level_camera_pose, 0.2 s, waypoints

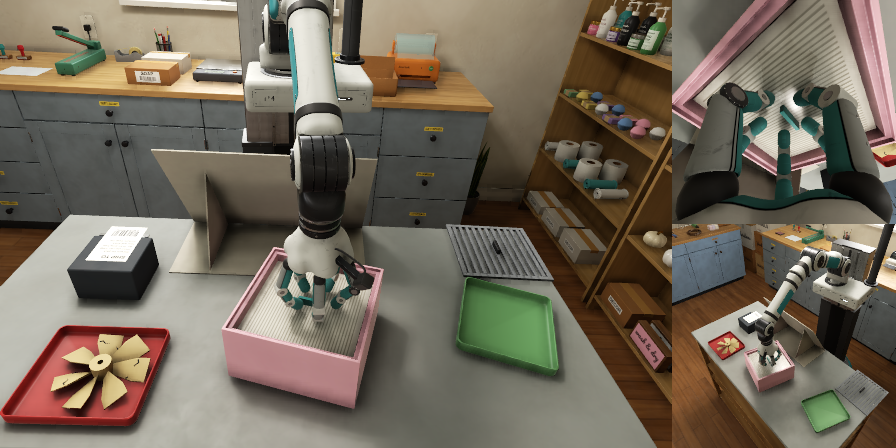R -8 486 499, -1 100 7, -97 -3 24, 47, tips 0 -31 147, 30 -10 147, 19 25 146, -18 25 146, -30 -10 146. Base. Camera 599, 3 56 83, 100 -5 0
R498621375499600507403497524047t500500500i500500500m500500500r500500500l500500500 B500500500

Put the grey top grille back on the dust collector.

R503610379499600507403497524060t500494500i506498500m504506500r496505500l493498500 B500499500
